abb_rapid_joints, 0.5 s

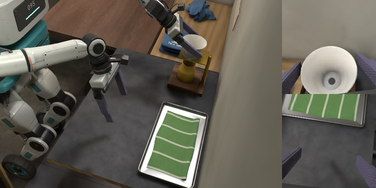R joints 113 40 -110 92 -87 74 -127, 575 -214 180, 31 -1 -95, -4 -100 0, 128. L joints 103 15 -114 53 65 -52 -113, 805 194 224, 77 17 -61, 21 -98 0, 128. Torso joints 288. Base. Camera 788 -866 969, -13 68 -72, 96 27 8
T_ROB_R: MoveAbsJ [113.2,39.7,-109.6,92.3,-86.9,73.9,-126.5], vmax, fine, tool0;
T_ROB_R: g_MoveTo 127.5;
T_ROB_L: MoveAbsJ [103.3,14.8,-113.5,53.4,65.0,-51.6,-113.2], vmax, fine, tool0;
T_ROB_L: g_MoveTo 128.0;
Set_torso [288.0];
Set_base [0.0,0.0,0.0];

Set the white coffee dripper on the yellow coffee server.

T_ROB_L: MoveAbsJ [107.7,18.2,-113.3,63.6,63.4,-56.7,-108.1], vmax, fine, tool0;
